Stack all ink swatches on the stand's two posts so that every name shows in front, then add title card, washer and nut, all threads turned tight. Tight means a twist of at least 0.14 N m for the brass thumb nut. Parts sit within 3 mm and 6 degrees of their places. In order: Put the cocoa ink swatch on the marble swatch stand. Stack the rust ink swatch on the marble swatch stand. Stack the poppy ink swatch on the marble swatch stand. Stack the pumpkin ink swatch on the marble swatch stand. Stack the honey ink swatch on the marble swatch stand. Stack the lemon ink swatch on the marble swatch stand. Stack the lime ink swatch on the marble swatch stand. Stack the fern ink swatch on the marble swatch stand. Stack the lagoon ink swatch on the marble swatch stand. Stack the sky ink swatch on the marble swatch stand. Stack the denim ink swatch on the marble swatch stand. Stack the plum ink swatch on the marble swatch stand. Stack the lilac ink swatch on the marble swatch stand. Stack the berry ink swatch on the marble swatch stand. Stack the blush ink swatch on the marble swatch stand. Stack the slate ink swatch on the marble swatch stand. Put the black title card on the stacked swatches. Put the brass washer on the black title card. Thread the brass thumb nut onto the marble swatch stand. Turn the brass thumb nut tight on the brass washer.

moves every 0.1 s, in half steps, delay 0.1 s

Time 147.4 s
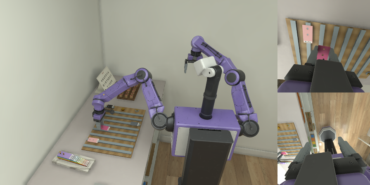C533 R593687608500600500600500491094e637659542 L433768556497600502526499596039e506669560

L401500401
L401500401500502504500
L401498401500502504500e415530448
L401498401500504504500e419536444
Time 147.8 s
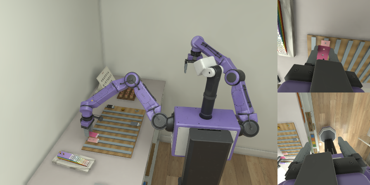C533 R593687608500600500600500491094e637659542 L414768537496600502528499596039e490672552

L401498401500504504500e421542440
L401500401
L401500401500502504500
L401498401
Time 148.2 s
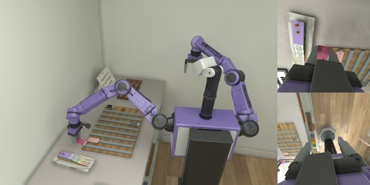C533 R593687608500600500600500491094e637659542 L397768519494600502530499595039e476679541

L407500409500502504500
L420504422
L441512445
L466518470
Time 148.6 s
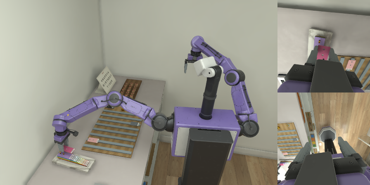C533 R593687607500600500600500491094e637659542 L382769504494600502531500595039e464689527

L488516491
L498510500
hold
hold
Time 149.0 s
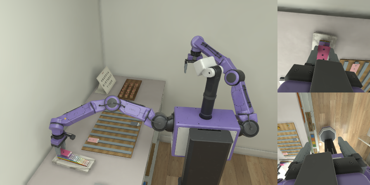C533 R593687608500600500600500491094e637659542 L379771502493600502531500595039e461694523

hold
hold
L496502500
L494506502
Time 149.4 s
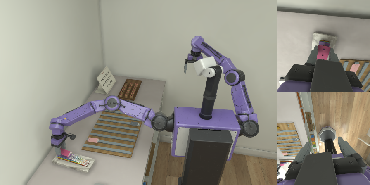C533 R593687607500600500600500491094e637659542 L379771502493600502531500595039e461694523

L494510502
L498510502
L500510500
L502510500
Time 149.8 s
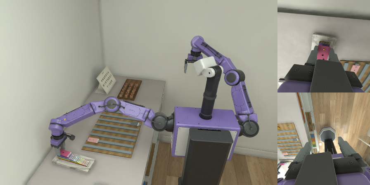C533 R593687608500600500600500491094e637659542 L378773502493600502531500595039e461696522

L502512500
L500508500
L496504500
L494502502
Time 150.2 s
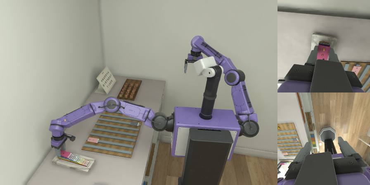C533 R593687608500600500600500491094e637659542 L379775502493600502531500595039e460697522

hold
L498504500500500498500
L500508500498500494500
L500512500497500490500
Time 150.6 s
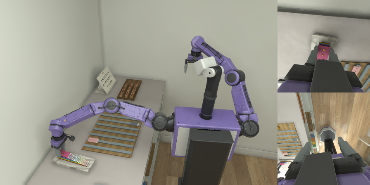C533 R593687607500600500600500491094e637659542 L378775502494600502531500595039e460698521

L500512500495500488500
hold
hold
hold
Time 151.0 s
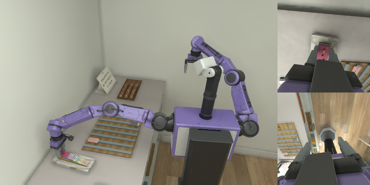C533 R593687607500600500600500491094e637659542 L378777502500600500531500595039e459702519

L502500500
hold
hold
hold
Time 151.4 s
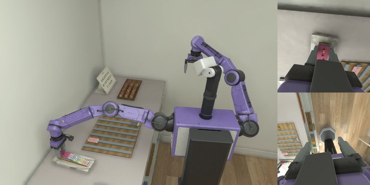C533 R593687608500600500600500491094e637659542 L379777502500600500531500595039e459702519

L500500500500500498510
L500500500500500498508
hold
hold
L500496500
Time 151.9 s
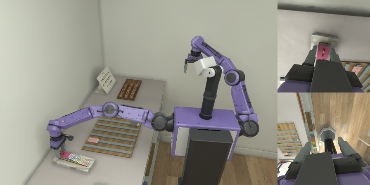C533 R593687608500600500600500491094e637659542 L378777502500600500531500595047e458703518

L502480500
L504464502e507484518
L521454519e516458541
L540456540500498502500e529436567
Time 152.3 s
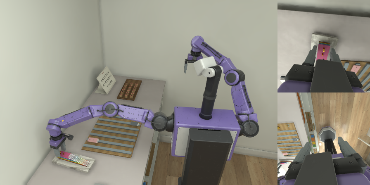C533 R593687607500600500600500491094e637659542 L379775502501600500531500595047e459702519

L565470567500496500500e546418582
L582482582500494500500e558414587
L593492591500492498500
L595498593500492498500
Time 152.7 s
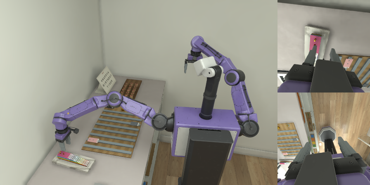C533 R593687608500600500600500491094e637659542 L387769511500600500529500596047e465690531

L595502593500490498500
L595506591500490498500
L593516591500492498500
L589528588500494498500e567480559
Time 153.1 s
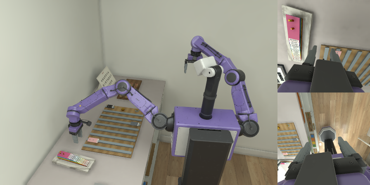C533 R593687607500600500600500491094e637659542 L403769527500600500524500597047e478679545

L570542569500496500500e546498548
L548552548500496500500
L525550525
L510538509
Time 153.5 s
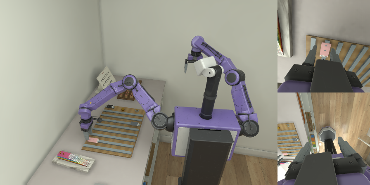C533 R593687608500600500600500491094e637659542 L416775539499600500521501598047e487677554

L502522500
hold
hold
hold
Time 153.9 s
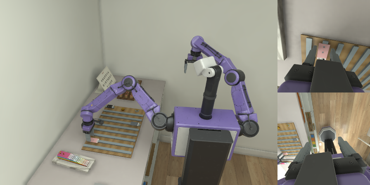C533 R593687607500600500600500491094e637659542 L417780541500600500520500598047e486679554

hold
L500508500
L500518500
L500524500
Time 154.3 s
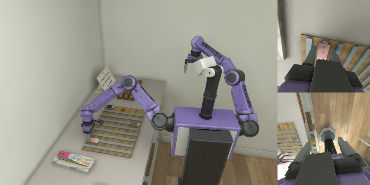C533 R593687608500600500600500491094e637659542 L417780541500600500520500598047e486679554

L500522500
L500514500
hold
hold
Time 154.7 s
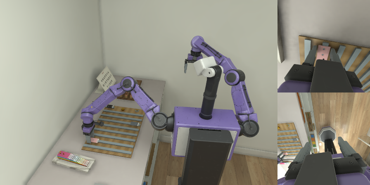C533 R593687608500600500600500491094e637659542 L417784541500600500520500598047e484681554

hold
L500500500500500500487
hold
hold
hold
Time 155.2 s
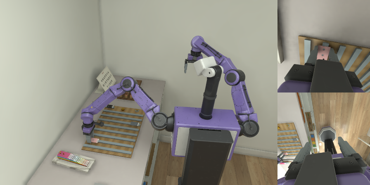C533 R593687608500600500600500491094e637659542 L417784541500600500520500598039e484681554

L500490500
L500472500500500500494
L494446492
L481424479e509474488
L462420458502502502500e493480476
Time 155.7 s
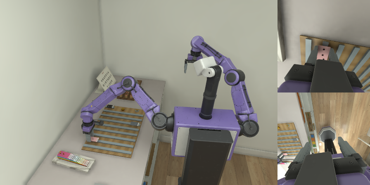C533 R593687608500600500600500491094e637659542 L416781541500600500520500598039e486679554

L441434437502504502500
L424460420502506504500
L413482412500508504500
L411494408500510506500
